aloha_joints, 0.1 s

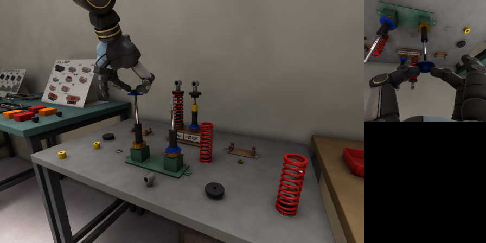R joints -18 16 -4 133 -135 3 57, 647 125 259, 54 7 -84, -4 100 5, 22, tips 0 -24 158, 30 95 176, 0 21 160, -30 94 176. Torso joints 509. Camera 141 -244 343, 89 35 -30, 37 -93 0
[-0.309, 0.282, -0.078, 2.329, -2.360, 0.056, 0.992, 0.14, 0.000, -0.024, 0.158, 0.030, 0.095, 0.176, 0.000, 0.021, 0.160, -0.030, 0.094, 0.176, 0.509]

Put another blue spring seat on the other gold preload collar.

[-0.186, 0.326, 0.062, 2.342, -2.458, 0.134, 1.078, 0.04, 0.000, -0.018, 0.156, 0.030, 0.095, 0.176, 0.000, 0.013, 0.156, -0.030, 0.094, 0.177, 0.509]
